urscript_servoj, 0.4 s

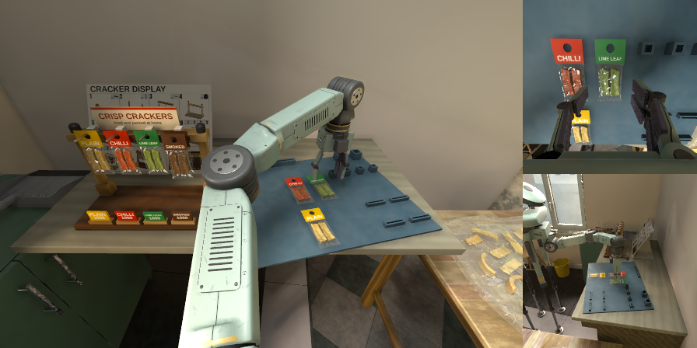R joints 9 102 81 62 84 103 -66, 701 -417 83, 0 0 -100, -12 -99 0, 71. Torso joints 606. Base. Head -20 36. Camera 238 -30 491, 76 -28 -59, -34 -94 0
servoj([0.1645, 1.7772, 1.4180, 1.0895, 1.4583, 1.7985, -1.1592])
rq_move(105)
set_torso([0.606])
set_base([0.000, 0.000, 0.0000])
set_head([-0.3491, 0.6282])

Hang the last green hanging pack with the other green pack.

servoj([0.1585, 1.7613, 1.4270, 1.1043, 1.4680, 1.7803, -1.1606])
set_head([-0.3515, 0.6282])
